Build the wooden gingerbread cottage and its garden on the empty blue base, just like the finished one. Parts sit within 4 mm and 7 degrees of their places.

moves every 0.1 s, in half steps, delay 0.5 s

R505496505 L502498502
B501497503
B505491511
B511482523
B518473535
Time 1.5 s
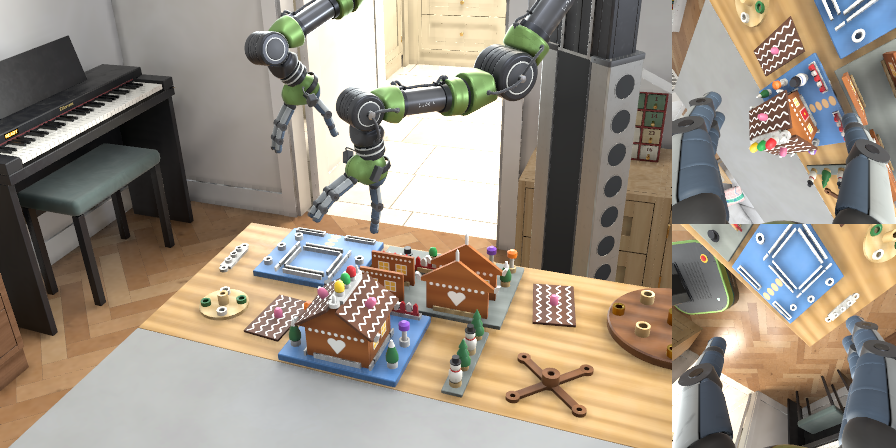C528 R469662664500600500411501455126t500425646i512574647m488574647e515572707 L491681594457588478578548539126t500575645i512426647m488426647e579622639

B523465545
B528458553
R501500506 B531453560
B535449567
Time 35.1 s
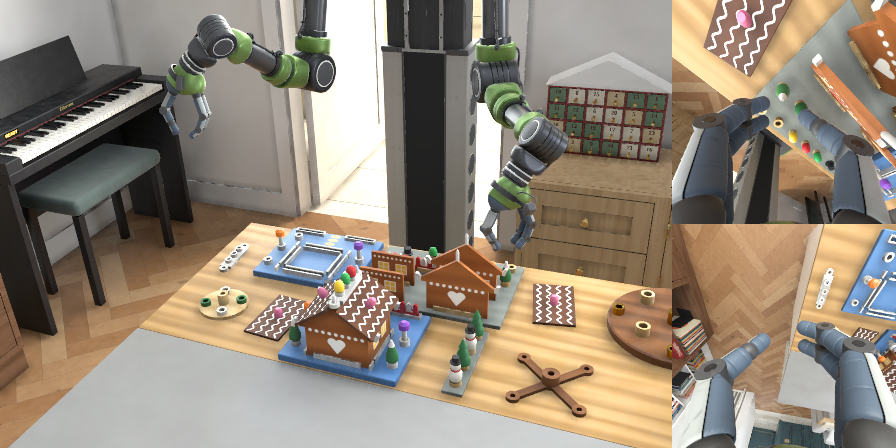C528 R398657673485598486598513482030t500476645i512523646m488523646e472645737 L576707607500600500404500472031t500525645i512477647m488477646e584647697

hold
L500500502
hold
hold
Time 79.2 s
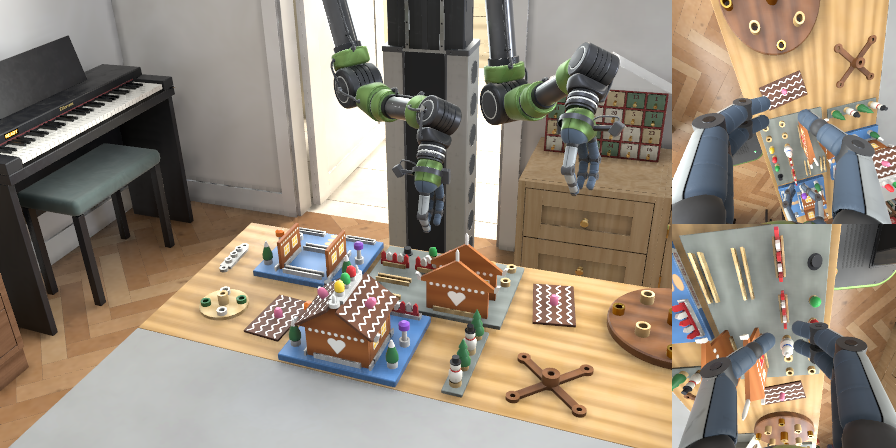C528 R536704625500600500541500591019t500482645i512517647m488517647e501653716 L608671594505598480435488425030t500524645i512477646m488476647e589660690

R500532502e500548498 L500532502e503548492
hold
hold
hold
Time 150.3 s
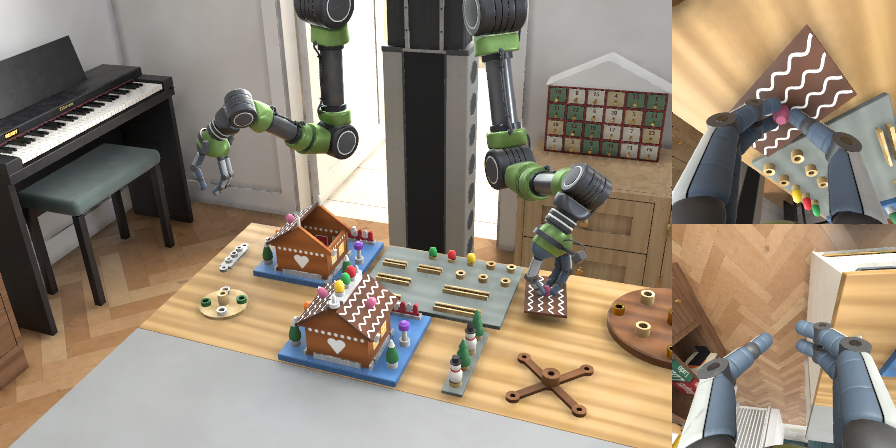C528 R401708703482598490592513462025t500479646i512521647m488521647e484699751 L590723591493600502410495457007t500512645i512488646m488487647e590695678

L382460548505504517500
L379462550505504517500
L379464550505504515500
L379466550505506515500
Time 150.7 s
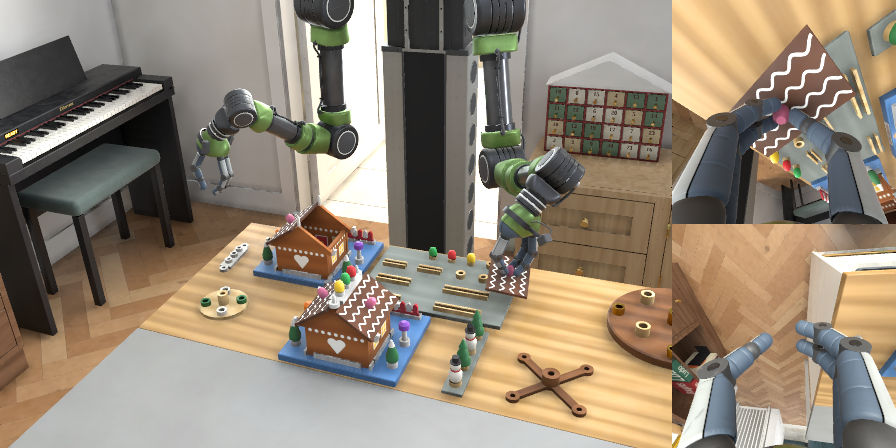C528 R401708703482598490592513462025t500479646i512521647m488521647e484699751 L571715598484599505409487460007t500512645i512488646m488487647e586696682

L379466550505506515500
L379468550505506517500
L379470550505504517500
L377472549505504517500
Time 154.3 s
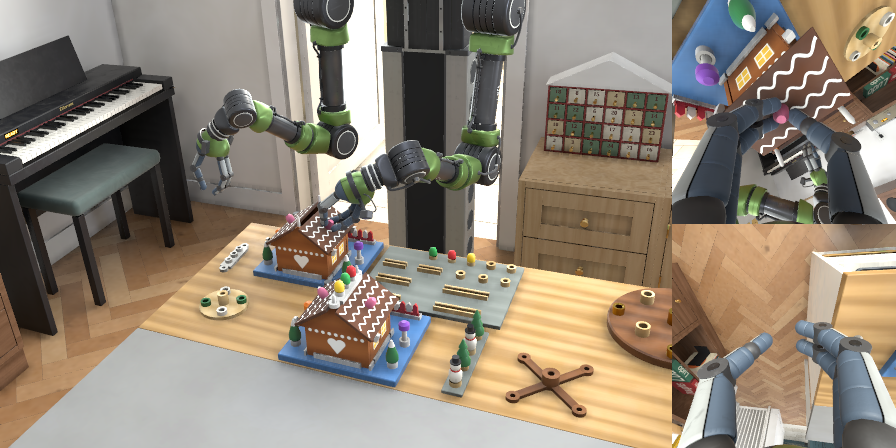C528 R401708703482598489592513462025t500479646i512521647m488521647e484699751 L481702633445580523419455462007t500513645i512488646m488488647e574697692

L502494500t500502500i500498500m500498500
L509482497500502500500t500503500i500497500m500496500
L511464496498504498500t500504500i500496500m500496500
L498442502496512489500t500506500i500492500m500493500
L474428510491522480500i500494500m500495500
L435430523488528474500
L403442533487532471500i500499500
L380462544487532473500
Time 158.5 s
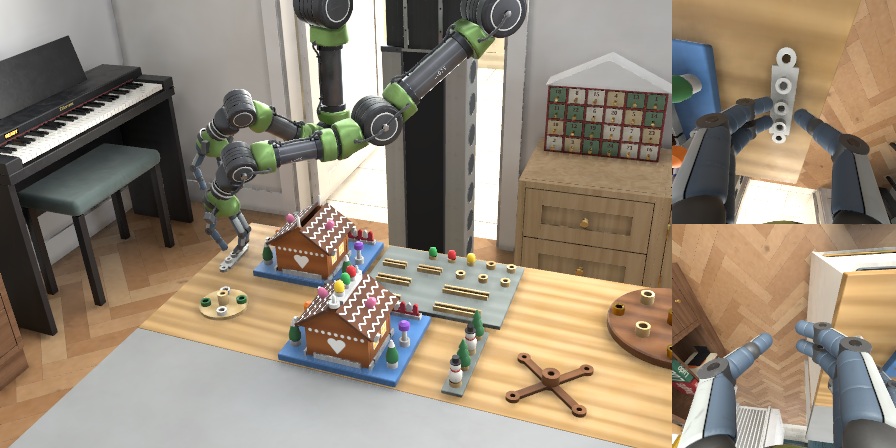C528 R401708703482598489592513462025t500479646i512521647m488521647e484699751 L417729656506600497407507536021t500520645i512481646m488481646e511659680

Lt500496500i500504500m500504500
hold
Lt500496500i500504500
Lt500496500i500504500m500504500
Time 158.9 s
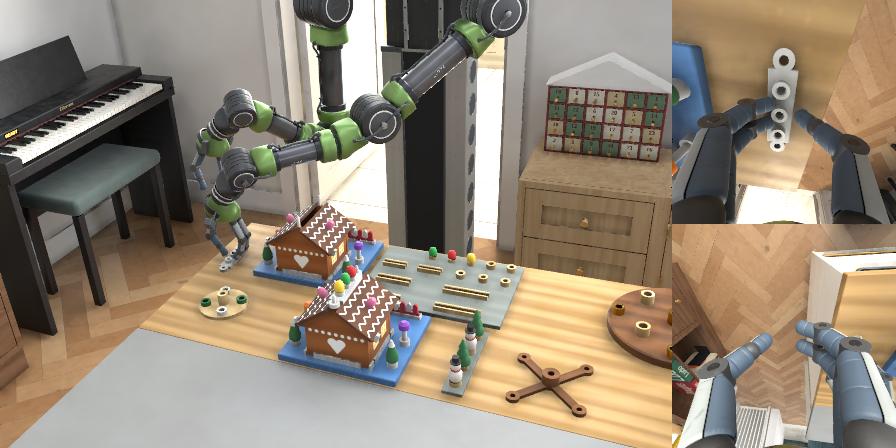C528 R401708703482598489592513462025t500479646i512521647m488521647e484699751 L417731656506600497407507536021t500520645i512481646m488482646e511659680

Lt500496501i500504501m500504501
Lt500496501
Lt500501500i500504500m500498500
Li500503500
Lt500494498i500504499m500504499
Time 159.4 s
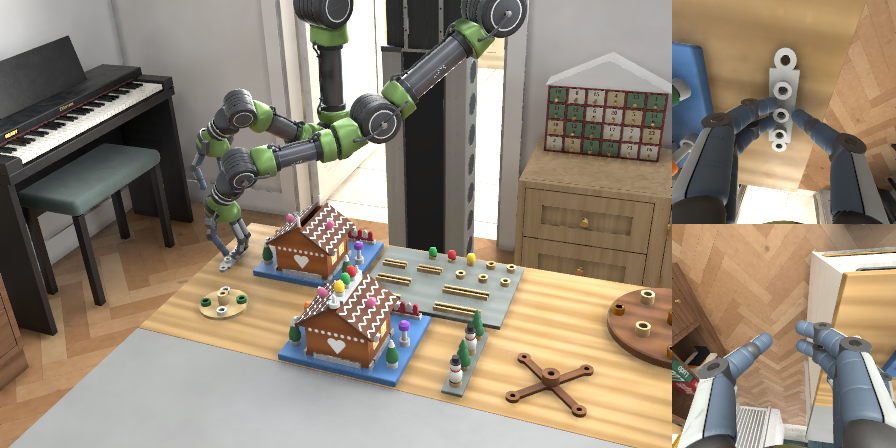C528 R401708703482598489592513462025t500479646i512521647m488521647e484699751 L417731656506600497407507536013t500516645i512485646m488485646e511659680

Lt500490497i500506498m500508498
Lt500488496i500508497m500509498
Li500508497m500508497
L506496501
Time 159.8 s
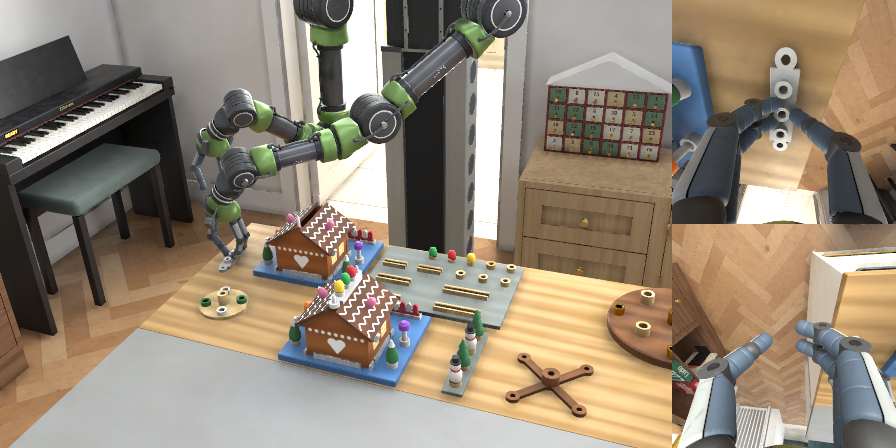C528 R401708703482598489592513462025t500479646i512521647m488521647e484699751 L417731656506600497407507536011t500515646i512487647m488486647e511659680

L508478501
L519452497
L536422490500502500500
L558406482
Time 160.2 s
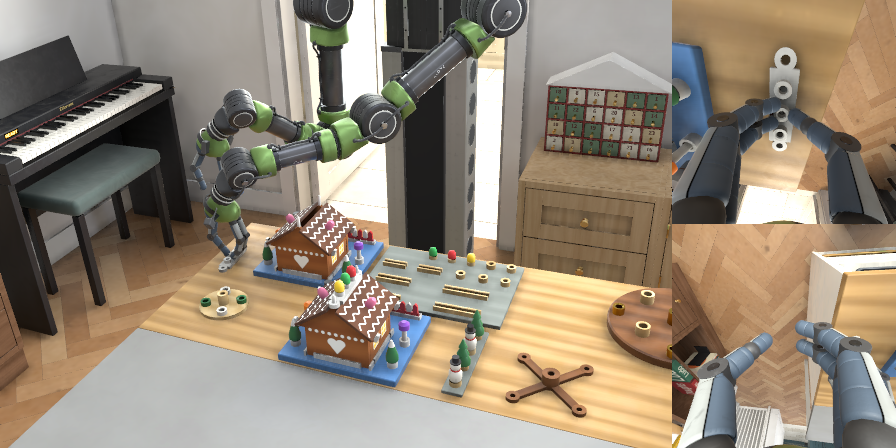C528 R401708703482598489592513462025t500479646i512521647m488521647e484699751 L417731656506600497407507536007t500512645i512488647m488487646e511659680

L577398477500504500500
L588398473
L595398470
L599402469500502498500
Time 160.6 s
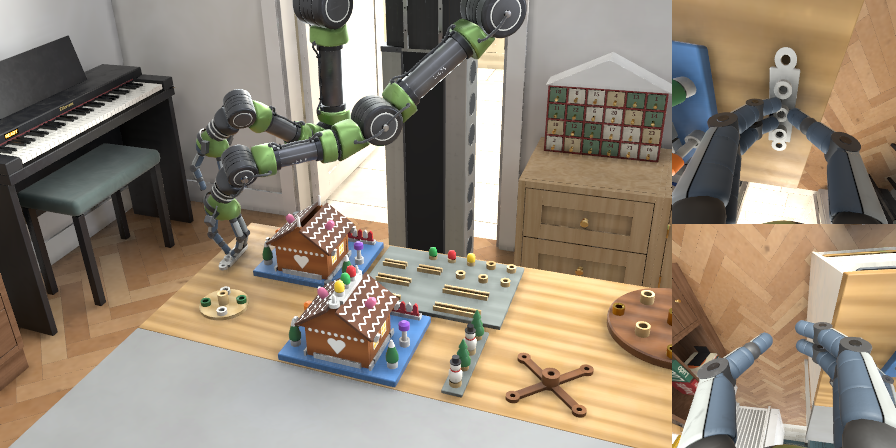C528 R401708703482598489592513462025t500479646i512521647m488521647e484699751 L418726656506600497407507536007t500512645i512489646m488488646e514663680

L603406468
L607410468500504498500
L610414467
L610424465500504498500
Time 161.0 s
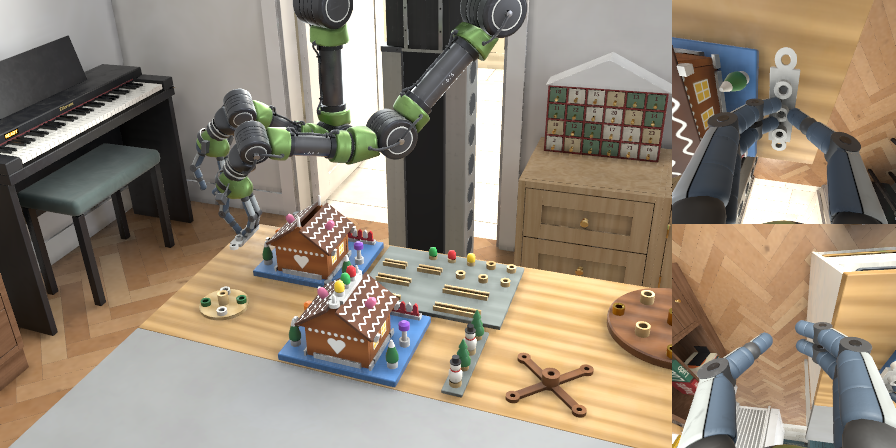C528 R401708703482598489592513462025t500479646i512521647m488521647e484699751 L431710652505600497408506538007t500512645i512489646m488488646e523672679

L612436463
L597462471
L569494480500502498500
L539514489
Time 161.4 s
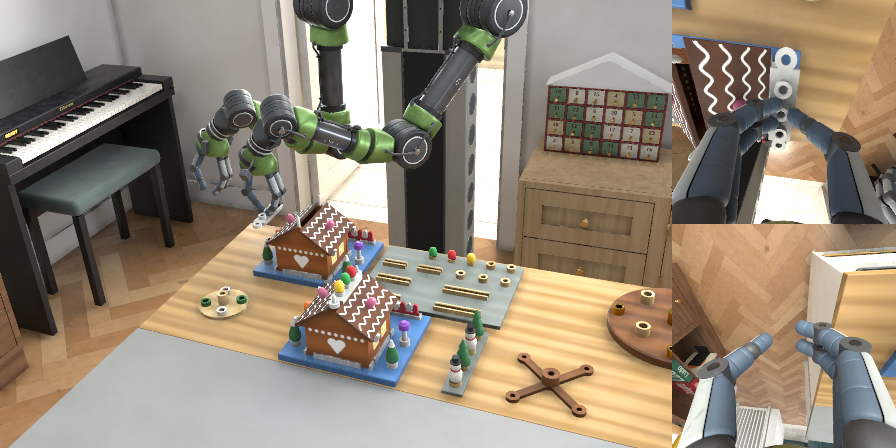C528 R401708703482598489592513462025t500479646i512521647m488521647e484699751 L448694646505600497408506539007t500512645i512489646m488488646e530677676

L517514495
hold
L502500500500500498500
hold
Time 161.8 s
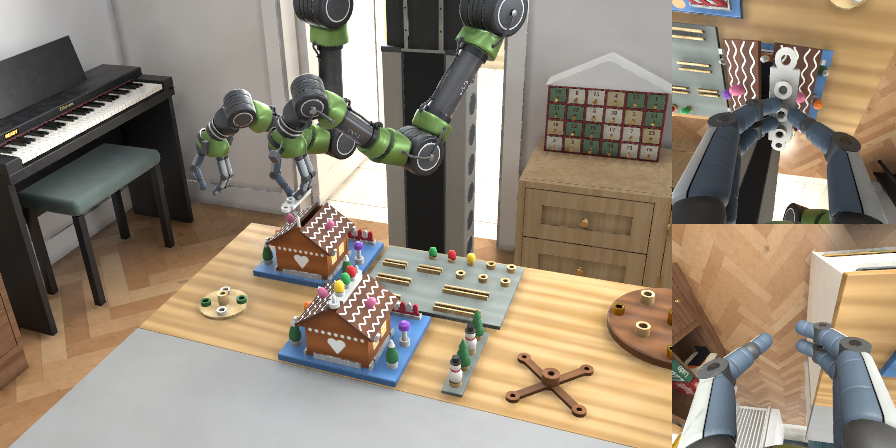C528 R401708703482598489592513462025t500479646i512521647m488521647e484699751 L465685641505600497409506540007t500512645i512489646m488488646e537680674

hold
L504502501502500502500
L504504501
L506510501
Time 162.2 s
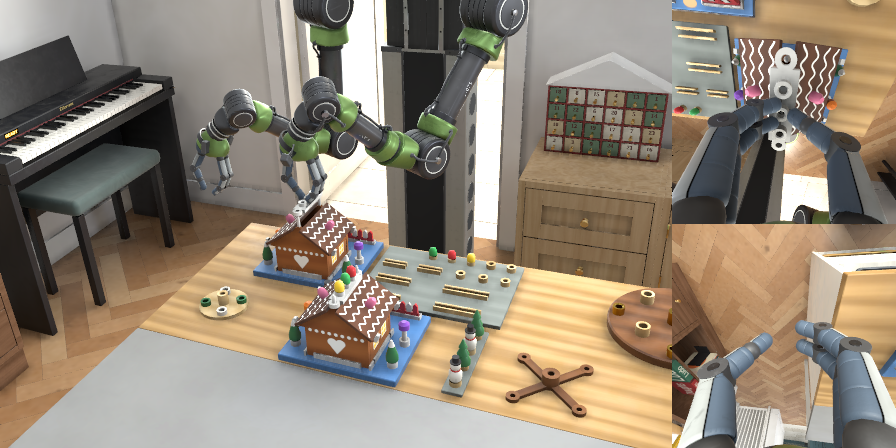C528 R401708703482598489592513462025t500479646i512521647m488521647e484699751 L468687640506600497409507541007t500512645i512489646m488488646e538681674

L504514503
L504518503
L502520502
L502520500
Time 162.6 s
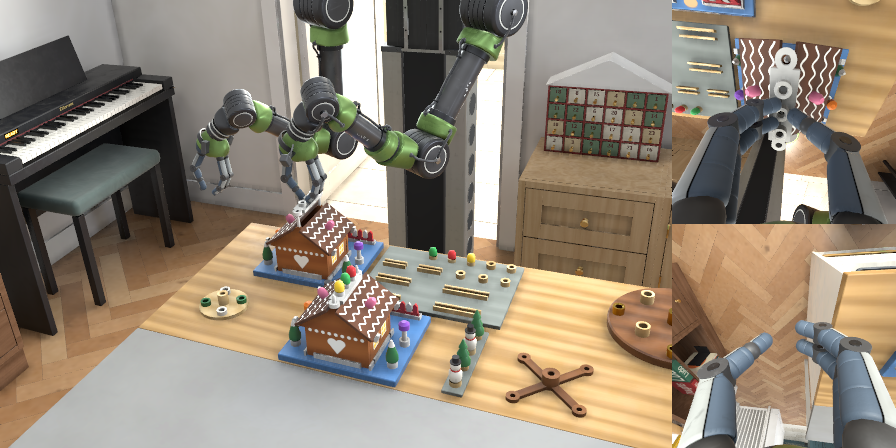C528 R401708703482598489592513462025t500479646i512521647m488521647e484699751 L468687640506600497409507541007t500512645i512489646m488488646e538681674

L502520500
L502518500
L502518500
hold
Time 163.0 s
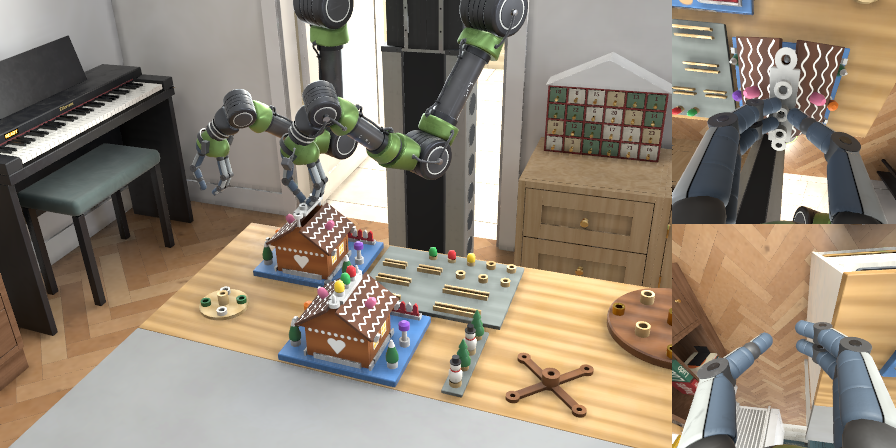C528 R401708703482598489592513462025t500479646i512521647m488521647e484699751 L468690640505600498409506541007t500512645i512489646m488488646e540682674

hold
L504500501
hold
hold
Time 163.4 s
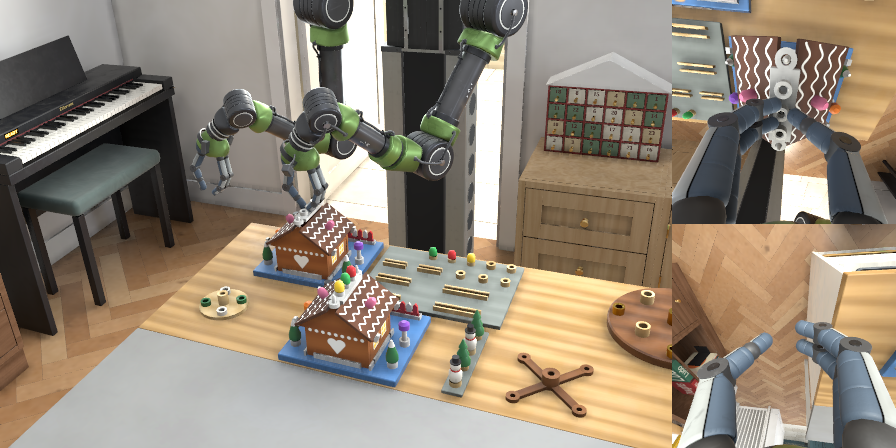C528 R401708703482598489592513462025t500479646i512521647m488521647e484699751 L468693640506600498409506541007t500512645i512489646m488488646e541683675

Lt500495499i500504499m500504499
Lt500499500i500500501m500501500
L502496502t500501500i500498500m500498500
L502494500t500503500i500497500m500497500
L504480501t500504499i500496499m500496499
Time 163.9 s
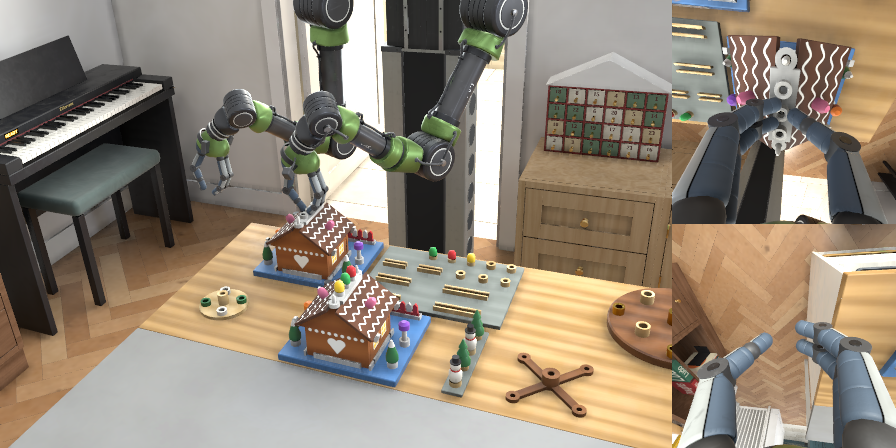C528 R401708703482598489592513462025t500479646i512521647m488521647e484699751 L468694640505600498409506541007t500512645i512489646m488488646e541684676

L512468500500498500500t500507500i500493500m500493500
L539462497500490502500i500494500m500495500
L572470495502484502500m500497500
L605486490502480502500t500501500
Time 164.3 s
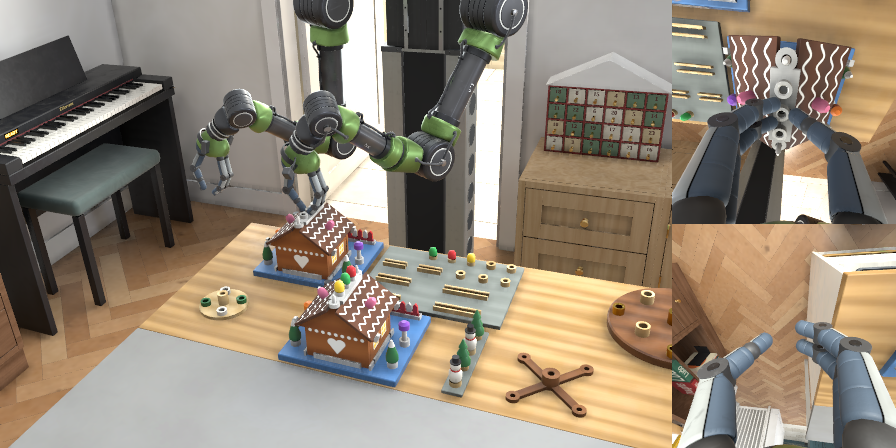C528 R401708703482598489592513462025t500479646i512521647m488521647e484699751 L468694640505600498409506541011t500514646i512487647m488485647e541683675

L622502489502480502500
L630514489500480502500
L630522489500482502500
L630528489500482500500
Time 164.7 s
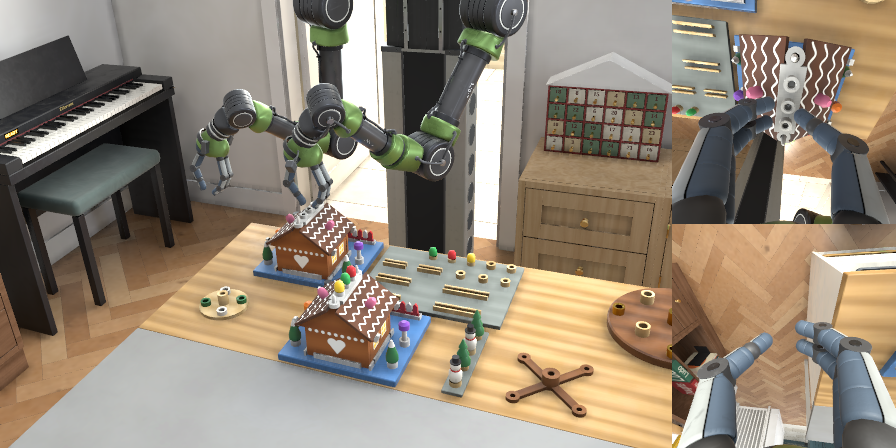C528 R401708703482598489592513462025t500479646i512521647m488521647e484699751 L475689639505600498407505536024t500521646i512480647m488480646e543684675

L628530488502484500500
L628534488502484500500
L626536490500484500500
L626540490500482500500
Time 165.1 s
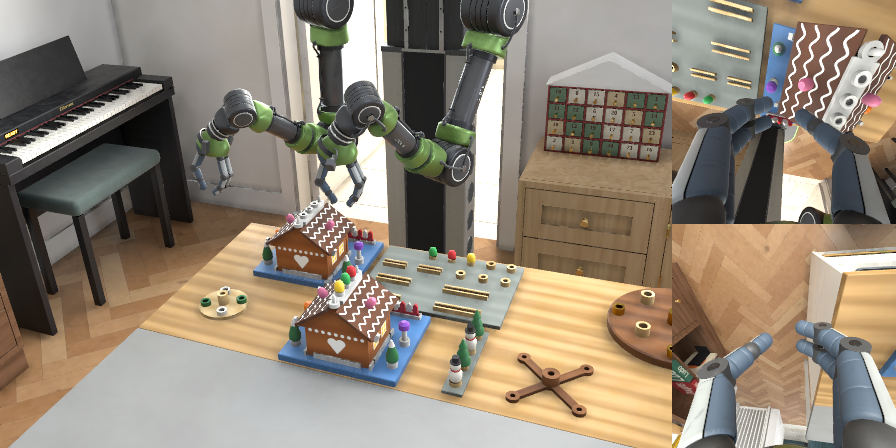C528 R401708703482598489592513462025t500479646i512521647m488521647e484699751 L494690637503600499403503526024t500521646i512480647m488480646e556691678

L626542490500482500500
L624544490500484500500
L622546489500484500500
L620550489500482502500
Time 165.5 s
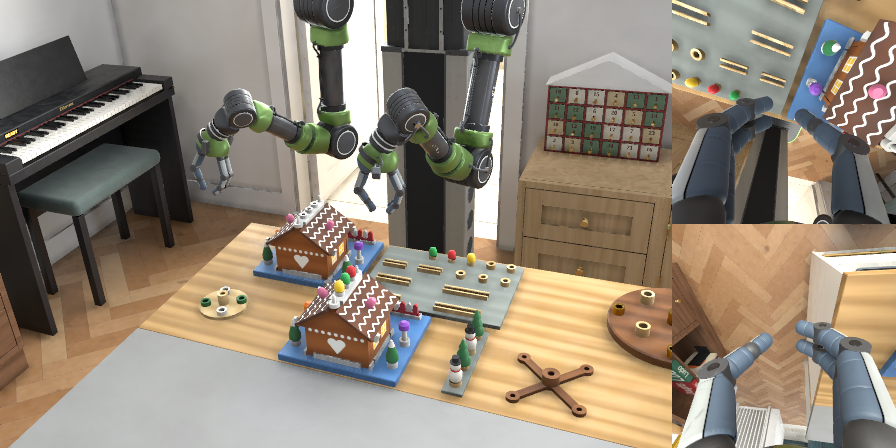C528 R401708703482598489592513462025t500479646i512521647m488521647e484699751 L515696635502600500401502516024t500521646i512480647m488480646e570696686

L618556491500482502500
L609560491500480502500
L595564493500482500500
L568558496500484500500
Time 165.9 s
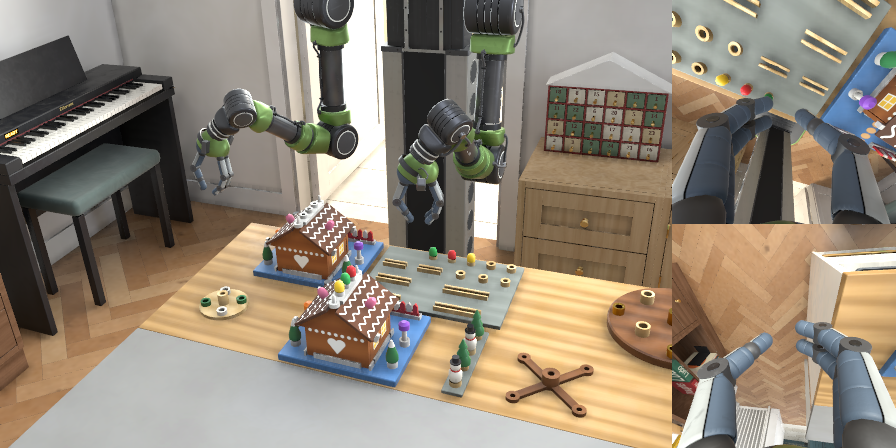C528 R401708703482598489592513462025t500479646i512521647m488521647e484699751 L536704633501600500400501506024t500521646i512480647m488480646e580698696

L539550497498488500500
L518532499
hold
hold
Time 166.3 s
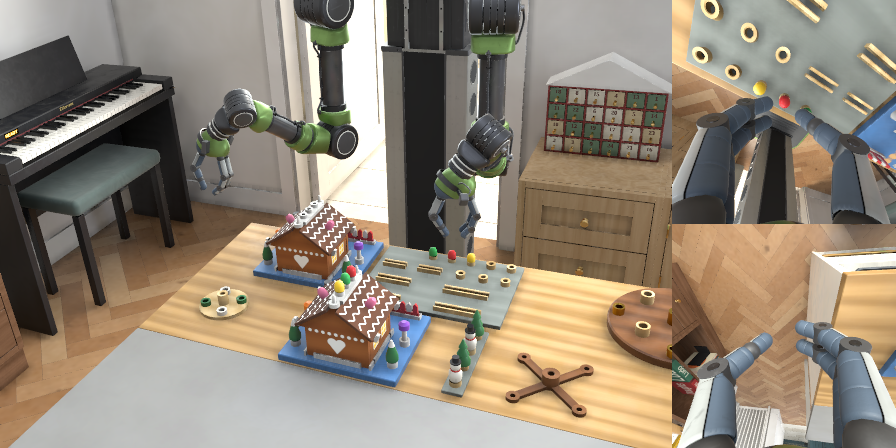C528 R401708703482598489592513462025t500479646i512521647m488521647e484699751 L555714631499600501400499495024t500521646i512480647m488480646e584699707

hold
hold
hold
hold
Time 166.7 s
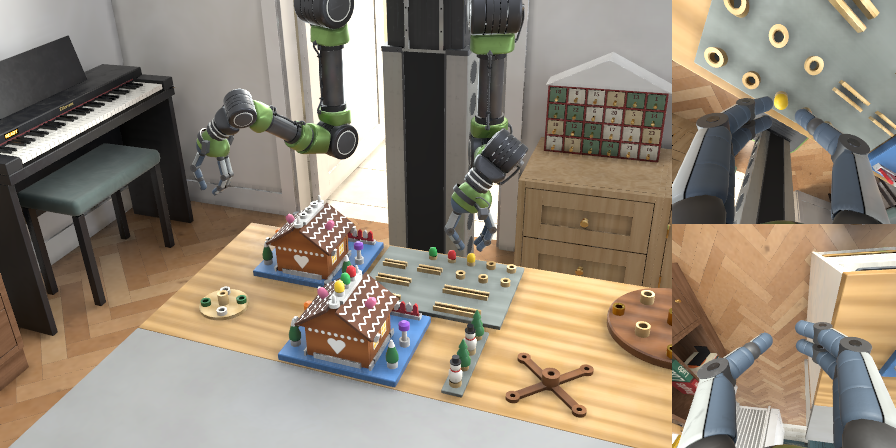C528 R401708703482598490592513462025t500479646i512521647m488521647e484699751 L560720630499600500400499490024t500521646i512480647m488480646e584699711

L498500502
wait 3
L502514502
L502530500500498498500
L504540501
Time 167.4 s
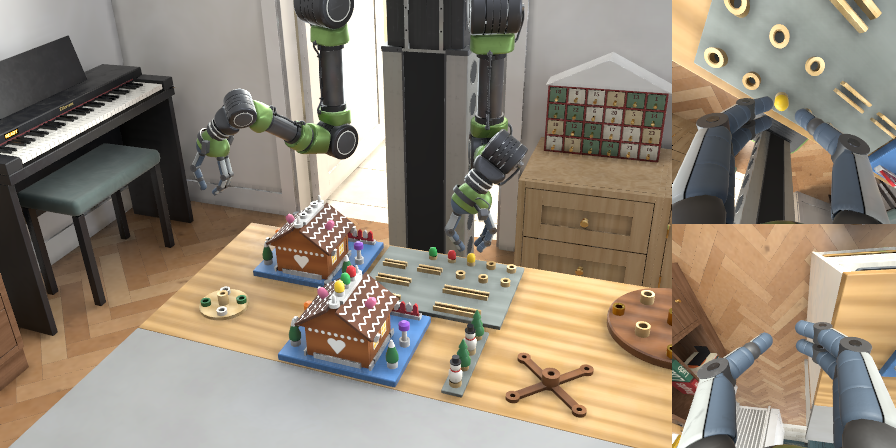C528 R401708703482598490592513462025t500479646i512521647m488521647e484699751 L560721630500600500400500490024t500521646i512480647m488480646e584699711

L502538500
L502526502
L502514502
hold
hold
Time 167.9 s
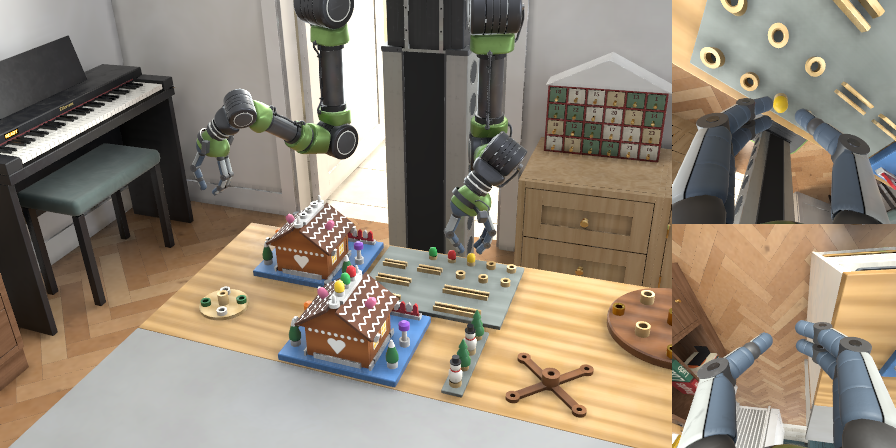C528 R401708703482598490592513462025t500479646i512521647m488521647e484699751 L560724630500600500401500490024t500521646i512480647m488480646e584699713

hold
Lt500495500i500504500m500504500
Lt500494500i500505500
Li500505500m500504500
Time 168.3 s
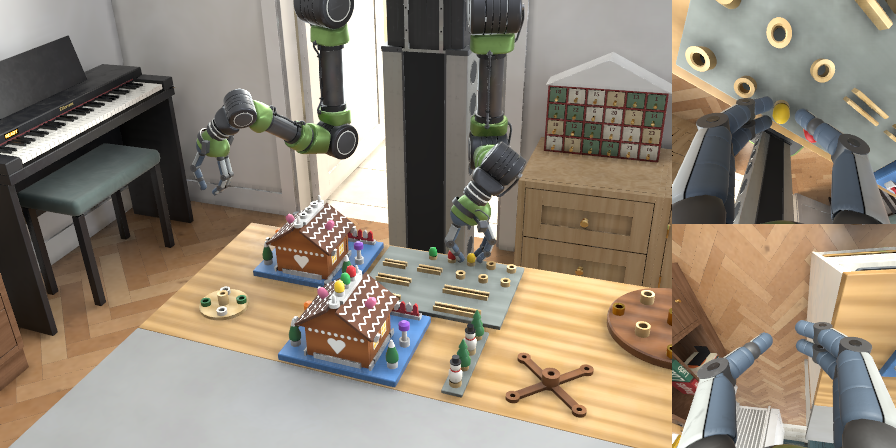C528 R401708703482598490592513462025t500479646i512521647m488521647e484699751 L560728630500600500401500489024t500521646i512480647m488480646e584699714

Lt500494500i500505500m500504500
Lt500494500i500505500m500504500
Lt500499500i500506500m500504500
Lt500497499i500503499m500501500
Lt500494497i500504498m500503499
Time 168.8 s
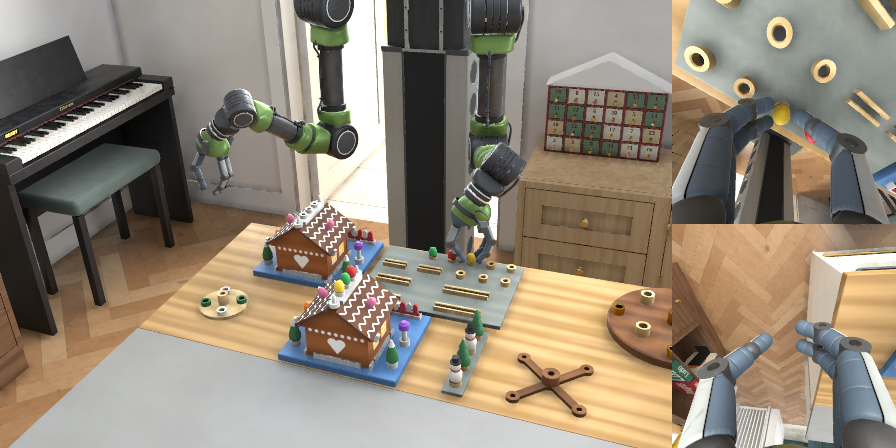C528 R401708703482598490592513462025t500479646i512521647m488521647e484699751 L560728630500600500401500489016t500516646i512483647m488483646e584699714

Lt500490496i500506497m500505498
Lt500490496
L500496502t500492496m500506497
L500482502
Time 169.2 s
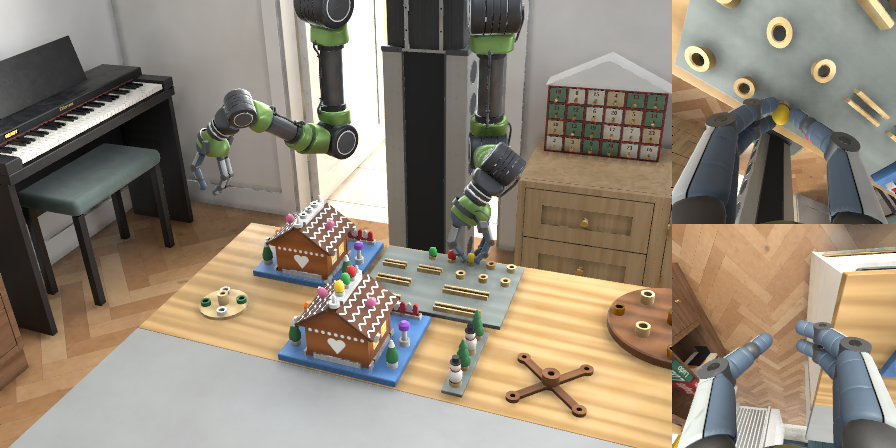C528 R401708703482598489592513462025t500479646i512521647m488521647e484699751 L560728630500600500401500489011t500514646i512487648m488485647e584699714

L494464501500502500500t500493497
L471442501500508500500
L445426502500516500500
L416422505500520500500
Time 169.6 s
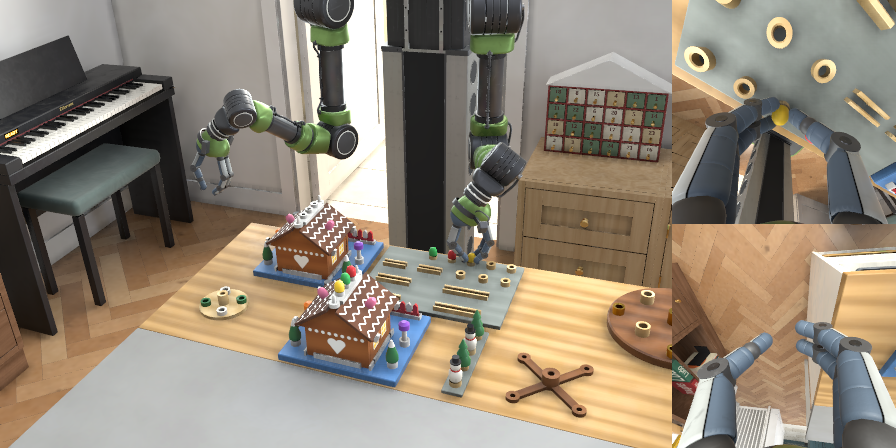C528 R401708703482598490592513462025t500479646i512521647m488521647e484699751 L560728630500600500401500489009t500512645i512487647m488485647e584699714

L397422506500520500500
L387428506502518500500
L381432505502518500500
L379438507502516500500
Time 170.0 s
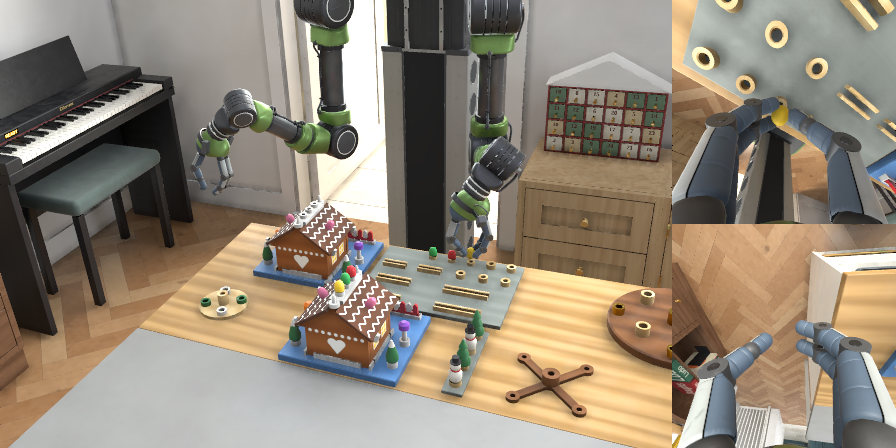C528 R401708703482598489592513462025t500479646i512521647m488521647e484699751 L557722630501600500400501492009t500512645i512487647m488485646e584699710

L377440506500516502500
L375442506500516502500
L375444506500516502500
L373446508500516500500
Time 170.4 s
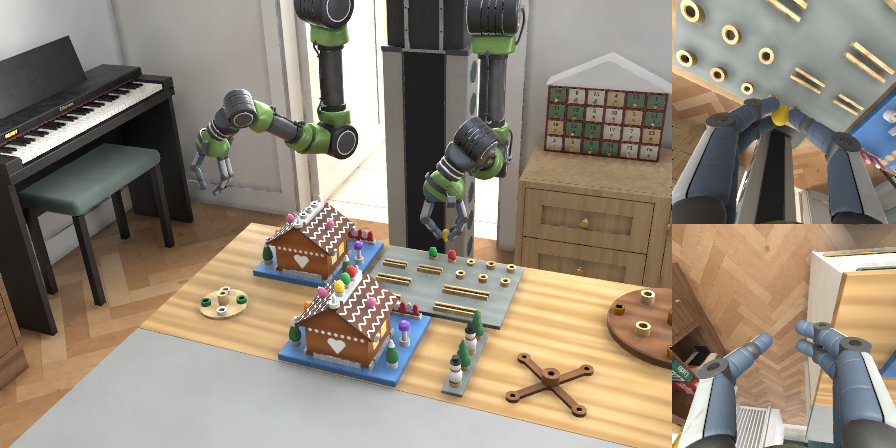C528 R401708703482598490592513462025t500479646i512521647m488521647e484699751 L538707631501600500400501505009t500512645i512487647m488485646e581699697

L373450508500516500500
L373452506500518500500
L373454506500518502500
L371458505500518502500
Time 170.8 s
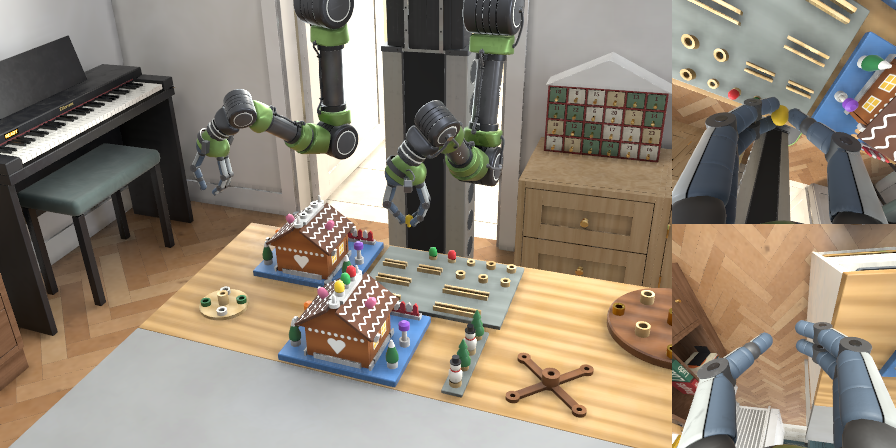C528 R401708703482598490592513462025t500479646i512521647m488521647e484699751 L519699631502600500401502513009t500512645i512487647m488485646e570696685

L371464507500518502500
L373472508500518502500
L383484506500520502500
L412504505500518502500
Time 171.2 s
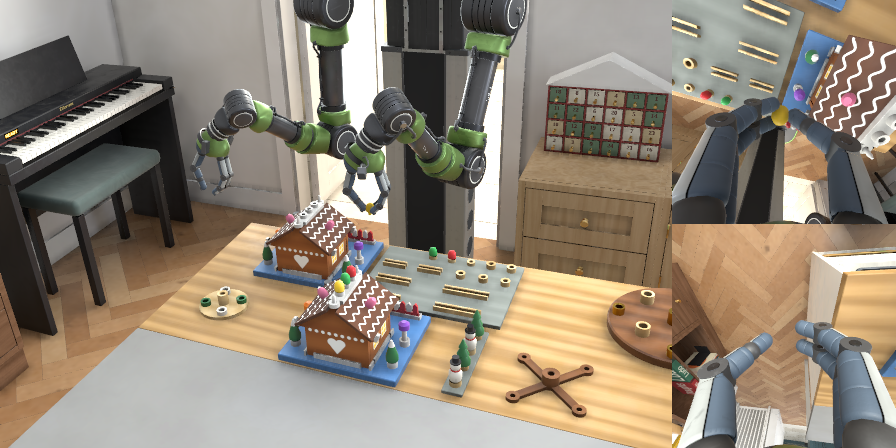C528 R401708703482598490592513462025t500479646i512521647m488521647e484699751 L497691632502600500403502523009t500512645i512487647m488485646e555690675

L447520503500514502500i500507497m500507498
L477520502
hold
hold
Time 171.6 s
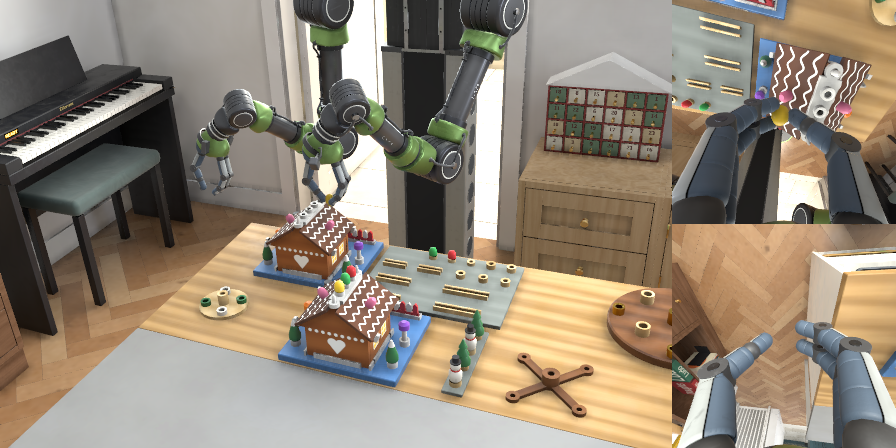C528 R401708703482598490592513462025t500479646i512521647m488521647e484699751 L475685633502600500406502533009t500512645i512487647m488485646e541681670

hold
L502500500
hold
L502502500
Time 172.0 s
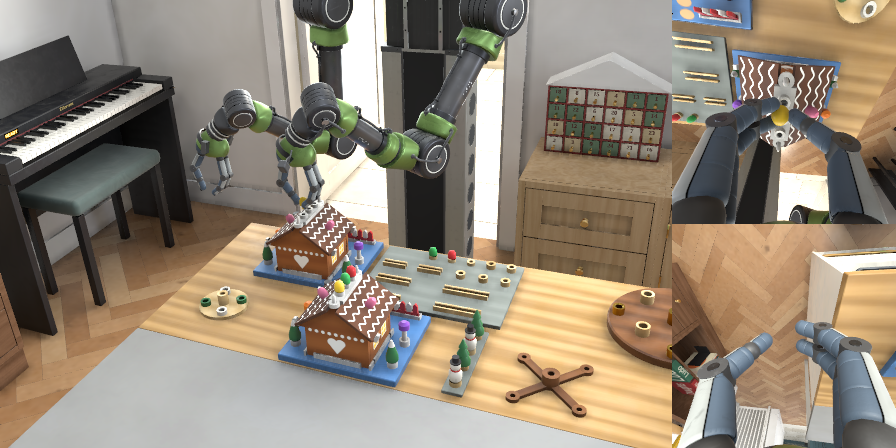C528 R401708703482598489592513462025t500479646i512521647m488521647e484699751 L465687633502600500408502540009t500512645i512487646m488485646e538679670

L502508500498500500500
L502514500
L502516502
L502518502
L502518500
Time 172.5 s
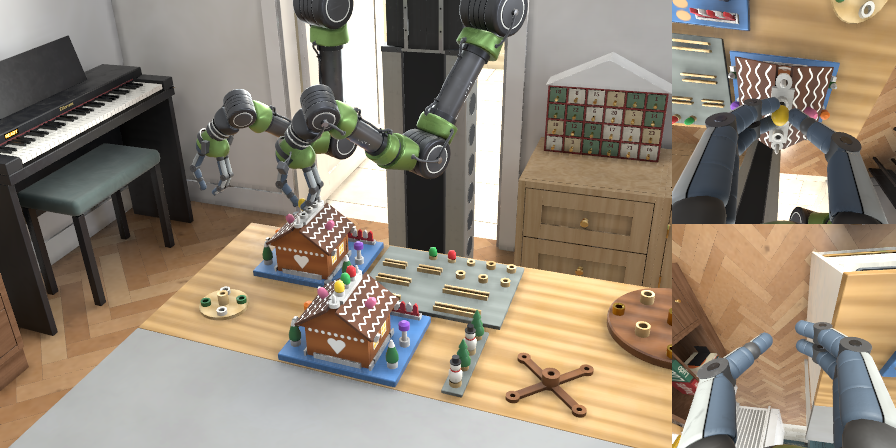C528 R401708703482598489592513462025t500479646i512521647m488521647e484699751 L465688633502600500408502540009t500512645i512487646m488485646e538679670

L504514501
L504508501
hold
hold
